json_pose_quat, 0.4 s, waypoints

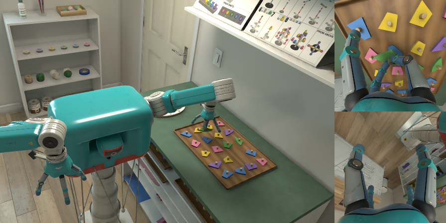R 341 -245 322, 0 0 -100, 0 100 0, 126, tips 0 -73 123, 72 0 123, 0 72 123, -72 0 123. L 39 596 91, 0 1 -100, -59 81 1, 6, tips 0 9 122, 79 0 120, 0 -10 122, -83 0 119. Base. Camera 1044 -319 1094, -69 44 -57, 49 87 9
{"right": {"position": [0.341, -0.245, 0.322], "rotation": [0.001, 0.001, -1.000, -0.002], "gripper": 0.126, "thumb": [0.000, -0.073, 0.123], "index": [0.072, 0.000, 0.123], "middle": [0.000, 0.072, 0.123], "ring": [-0.072, 0.000, 0.123]}, "left": {"position": [0.039, 0.596, 0.091], "rotation": [0.001, 0.310, -0.951, -0.003], "gripper": 0.006, "thumb": [0.000, 0.009, 0.122], "index": [0.079, 0.000, 0.120], "middle": [0.000, -0.010, 0.122], "ring": [-0.083, 0.000, 0.119]}, "base": [0.000, 0.000, 0.000]}

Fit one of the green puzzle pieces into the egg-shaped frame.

{"right": {"position": [0.341, -0.245, 0.323]}, "left": {"position": [-0.072, 0.547, 0.091], "rotation": [0.005, 0.143, -0.990, -0.003], "gripper": 0.000, "thumb": [0.000, -0.002, 0.115], "index": [0.076, 0.000, 0.122], "middle": [0.000, 0.006, 0.113], "ring": [-0.085, 0.000, 0.118]}, "base": [0.000, 0.000, -0.001]}
